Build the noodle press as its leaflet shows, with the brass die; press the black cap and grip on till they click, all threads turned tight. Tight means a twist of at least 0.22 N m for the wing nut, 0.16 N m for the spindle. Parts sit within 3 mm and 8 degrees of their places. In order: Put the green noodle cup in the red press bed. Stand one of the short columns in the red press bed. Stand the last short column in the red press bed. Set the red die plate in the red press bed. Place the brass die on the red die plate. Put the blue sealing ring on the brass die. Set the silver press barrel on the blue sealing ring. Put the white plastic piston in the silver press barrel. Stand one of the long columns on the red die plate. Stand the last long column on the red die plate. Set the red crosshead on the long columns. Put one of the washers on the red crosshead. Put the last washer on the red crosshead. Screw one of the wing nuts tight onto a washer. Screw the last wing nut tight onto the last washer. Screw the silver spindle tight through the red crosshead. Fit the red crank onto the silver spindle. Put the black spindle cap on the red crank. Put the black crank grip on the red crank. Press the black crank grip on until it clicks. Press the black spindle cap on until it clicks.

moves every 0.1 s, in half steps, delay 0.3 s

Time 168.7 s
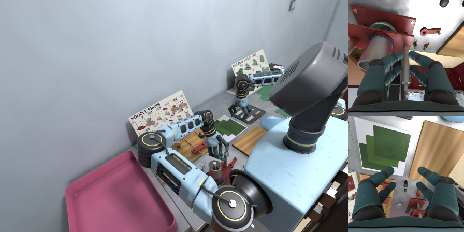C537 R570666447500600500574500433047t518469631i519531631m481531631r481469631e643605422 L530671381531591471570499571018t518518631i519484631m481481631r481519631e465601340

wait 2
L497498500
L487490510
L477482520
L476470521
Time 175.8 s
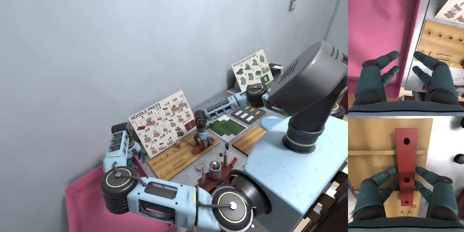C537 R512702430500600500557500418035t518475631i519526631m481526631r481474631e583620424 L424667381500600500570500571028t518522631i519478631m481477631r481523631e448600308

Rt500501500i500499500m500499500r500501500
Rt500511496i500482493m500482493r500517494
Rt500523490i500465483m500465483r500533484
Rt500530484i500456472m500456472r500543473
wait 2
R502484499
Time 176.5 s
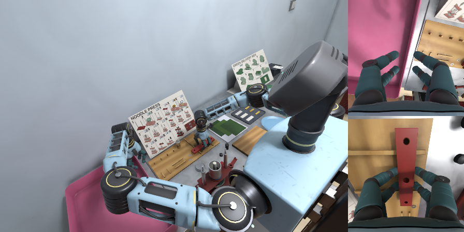C537 R512703430500600500557500418026t518480630i519522631m481521631r481479631e583620424 L424667381500600500570500571028t518522631i519478631m481477631r481523631e448600308

R503468498t500528486
R505440486
R507418470
R510400437
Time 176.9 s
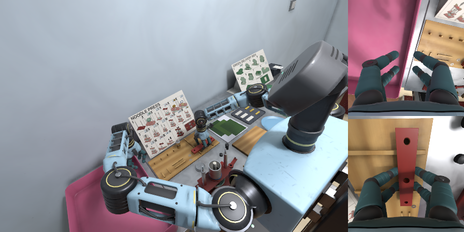C537 R512702430500600500557500418025t518481630i519522631m481521631r481480630e584619424 L424667381500600500570500571028t518522631i519478631m481477631r481523631e448600308

R512394407e510440507 Le502500506
R514390386
R516388377
R517388374499498498500
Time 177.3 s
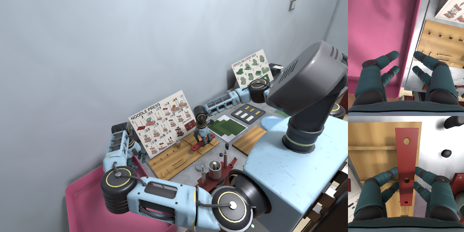C537 R512689424500600501557501418025t518481630i519522631m481521631r481480630e587611426 L424667381500600500570500571028t518522631i519478631m481477631r481523631e448600308

R517388374
R517388374
R517390374499498498500
R517398381
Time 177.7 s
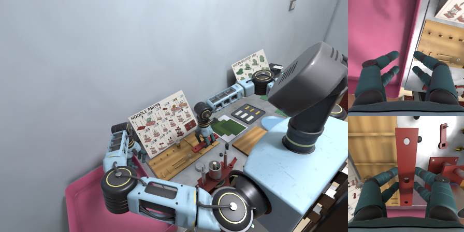C537 R514670404500600501557501418025t518481630i519522631m481521631r481480630e587601425 L424666381500600500570500571028t518522631i519478631m481477631r481523631e448600308

R517410394
R512434417
R509456440
R508472451
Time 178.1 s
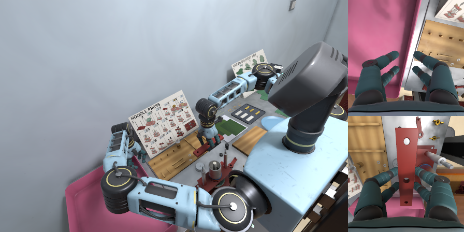C537 R517653384500600502558501419025t518481630i519522631m481521631r481480630e582592421 L424667381500600500570500571028t518522631i519478631m481477631r481523631e448600309

R508478454
R509492456500498500500
R508506458
R505522471
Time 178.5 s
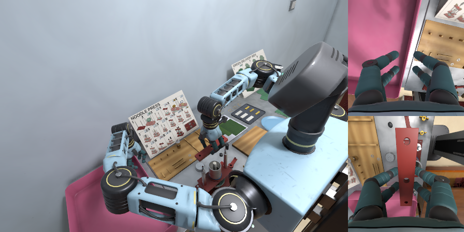C537 R518645373500600501558501419025t518481630i519522631m481521631r481480630e578589418 L424667381500600500570500571028t518522631i519478631m481477631r481523631e448600309

R505528484500500500500
R504524495
hold
R503506500
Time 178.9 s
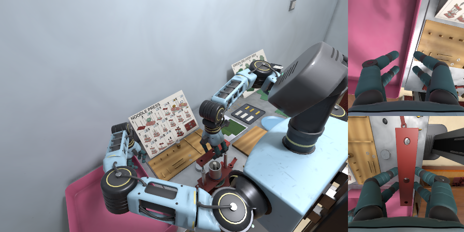C537 R519647367500600502559501419025t518481630i519522631m481521631r481480630e576589417 L424667381500600500570500571028t518522631i519478631m481477631r481523631e448600309

hold
hold
hold
R504502502497500500500
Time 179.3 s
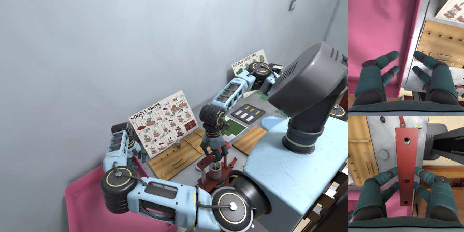C537 R519649367500600501559501419025t518481630i519522631m481521631r481480630e575590417 L424667381500600500570500571028t518522631i519478631m481477631r481523631e448600309

R505506504
R505506504
R506506501497500500500
R504504499
R504504499
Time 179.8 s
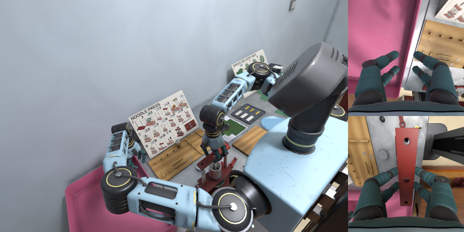C537 R519650367501600500559500419025t518481630i519522631m481521631r481480630e576591417 L424667381500600500570500571028t518522631i519478631m481477631r481523631e448600309

R503504500
R502504499
R502504499
R503504498
